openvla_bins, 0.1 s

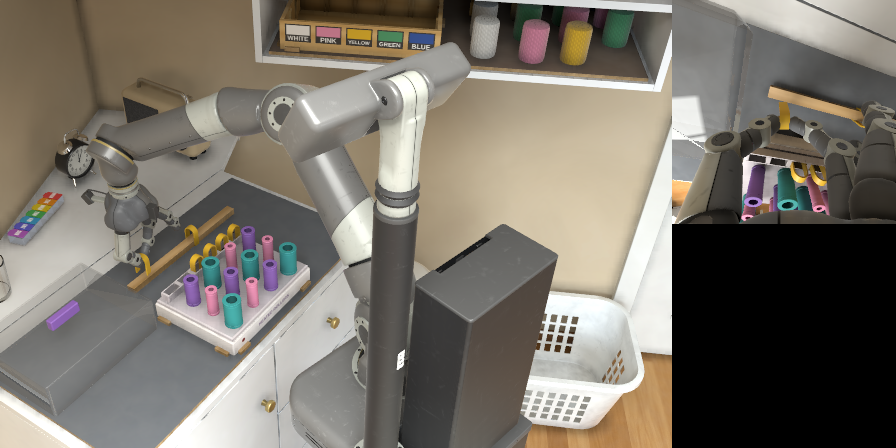R -422 64 1640, 0 74 67, 33 -63 70, 9, tips 0 -16 175, 30 107 170, 0 16 177, -30 106 170. Base. Camera 1986, 1 -78 -62

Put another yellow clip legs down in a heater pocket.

135 126 124 128 105 110 0 128 128 128 128 126 128 128 128 128 128 126 128 128 128 128
